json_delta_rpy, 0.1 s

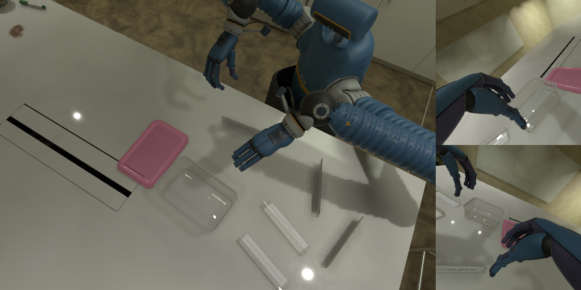R 552 163 1259, -8 30 -95, 90 43 6, 52, tips 15 4 144, 23 70 142, 6 70 142, -10 71 137. L 572 438 1262, 36 -6 -93, -87 -38 -31, 48, tips 15 -7 144, 23 -71 142, 6 -70 142, -10 -71 137. Camera 752 733 1974, -14 -43 -89, -97 25 3

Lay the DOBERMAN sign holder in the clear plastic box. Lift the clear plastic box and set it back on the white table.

{"right": {"position": {"x": -5.7, "y": 7.7, "z": -11.5}, "rotation": {"roll": 1.2, "pitch": 0.3, "yaw": 2.3}, "grip": 0.38}, "left": {"position": {"x": 11.2, "y": -2.5, "z": -8.1}, "rotation": {"roll": -0.8, "pitch": -2.2, "yaw": 1.2}, "grip": 0.34, "thumb": {"thumb_x": 0.1, "thumb_y": 2.0, "thumb_z": 0.5}, "index": {"index_x": 0.0, "index_y": 2.3, "index_z": -1.0}, "middle": {"middle_x": 0.0, "middle_y": 2.1, "middle_z": -1.0}}}
